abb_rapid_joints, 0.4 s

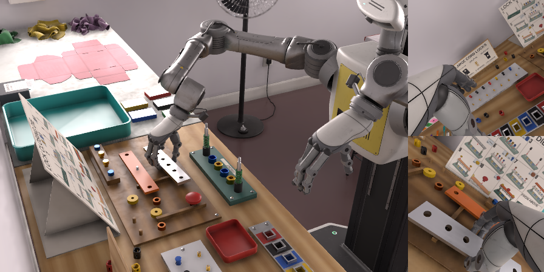R joints 73 70 -72 101 -115 55 -127, 658 -238 21, 1 6 -100, 100 7 1, 42, tips 14 20 134, 26 78 136, 7 78 135, -11 43 71. L joints 76 93 -38 134 90 -87 63, 518 319 296, 0 0 -100, -100 0 0, 104, tips 9 10 133, 25 -112 135, 7 -113 135, -11 -113 131. Torso joints 572. Base. Camera 1088 926 882, -37 -76 -53, -90 44 0
T_ROB_R: MoveAbsJ [72.7,69.7,-71.7,100.6,-114.5,55.0,-127.1], vmax, fine, tool0;
T_ROB_R: g_MoveTo 41.8;
T_ROB_R: Set_thumb [13.6,20.2,134.4];
T_ROB_R: Set_index [25.9,78.2,135.7];
T_ROB_R: Set_middle [7.2,78.2,135.4];
T_ROB_R: Set_ring [-10.5,43.3,71.3];
T_ROB_L: MoveAbsJ [76.0,92.6,-38.2,133.7,90.2,-87.4,63.1], vmax, fine, tool0;
T_ROB_L: g_MoveTo 103.7;
T_ROB_L: Set_thumb [8.8,9.9,133.1];
T_ROB_L: Set_index [24.9,-112.5,134.8];
T_ROB_L: Set_middle [6.5,-112.6,135.3];
T_ROB_L: Set_ring [-11.4,-113.1,131.3];
Set_torso [572.1];
Set_base [0.0,0.0,0.0];

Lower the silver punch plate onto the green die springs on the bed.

T_ROB_R: MoveAbsJ [72.7,69.6,-71.7,100.6,-114.6,55.0,-127.1], vmax, fine, tool0;
T_ROB_R: g_MoveTo 23.5;
T_ROB_R: Set_thumb [16.6,50.6,126.2];
T_ROB_R: Set_index [24.6,65.3,132.4];
T_ROB_R: Set_middle [6.4,65.6,131.0];
T_ROB_R: Set_ring [-10.5,43.3,68.3];
